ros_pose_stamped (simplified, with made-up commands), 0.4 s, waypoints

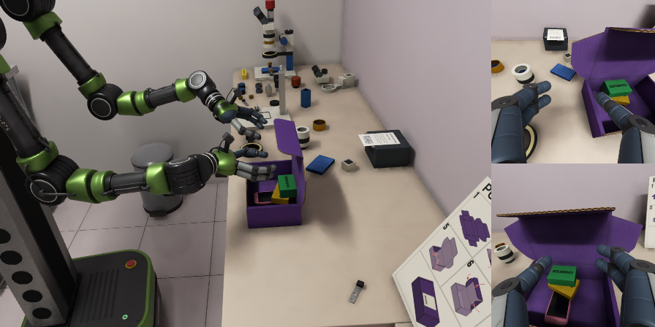R 692 -269 925, 97 4 -23, 4 -100 0, 66, tips 0 -41 146, 12 43 146, -12 41 147. L 714 -56 915, 80 -30 -53, -35 -94 0, 66, tips 0 42 145, 12 -41 147, -12 -41 147. Base. Camera 535 -1136 1482, 10 84 -53, 98 -16 -8
right_pose: {position: {x: 0.6923, y: -0.2693, z: 0.9248}, orientation: {x: -0.783, y: -0.014, z: -0.622, w: 0.014}}
right_gripper: {position: 0.0655}
right_thumb: {thumb_x: 0.0000, thumb_y: -0.0407, thumb_z: 0.1458}
right_index: {index_x: 0.0115, index_y: 0.0433, index_z: 0.1465}
right_middle: {middle_x: -0.0115, middle_y: 0.0406, middle_z: 0.1466}
left_pose: {position: {x: 0.7137, y: -0.0564, z: 0.9147}, orientation: {x: 0.859, y: -0.155, z: 0.479, w: 0.088}}
left_gripper: {position: 0.0662}
left_thumb: {thumb_x: 0.0000, thumb_y: 0.0424, thumb_z: 0.1453}
left_index: {index_x: 0.0115, index_y: -0.0409, index_z: 0.1467}
left_middle: {middle_x: -0.0115, middle_y: -0.0411, middle_z: 0.1466}
base: {forward: 0.0000, left: 0.0000, turn_left: 0.000}

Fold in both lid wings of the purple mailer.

right_pose: {position: {x: 0.6649, y: -0.3414, z: 0.9114}, orientation: {x: -0.874, y: -0.008, z: -0.486, w: 0.010}}
right_gripper: {position: 0.0666}
right_thumb: {thumb_x: 0.0000, thumb_y: -0.0428, thumb_z: 0.1456}
right_index: {index_x: 0.0115, index_y: 0.0411, index_z: 0.1472}
right_middle: {middle_x: -0.0115, middle_y: 0.0418, middle_z: 0.1461}
left_pose: {position: {x: 0.7144, y: -0.0566, z: 0.9142}, orientation: {x: 0.860, y: -0.155, z: 0.479, w: 0.088}}
left_gripper: {position: 0.0664}
left_thumb: {thumb_x: 0.0000, thumb_y: 0.0426, thumb_z: 0.1453}
left_index: {index_x: 0.0115, index_y: -0.0408, index_z: 0.1468}
left_middle: {middle_x: -0.0115, middle_y: -0.0414, middle_z: 0.1466}
base: {forward: 0.0001, left: 0.0000, turn_left: 0.000}
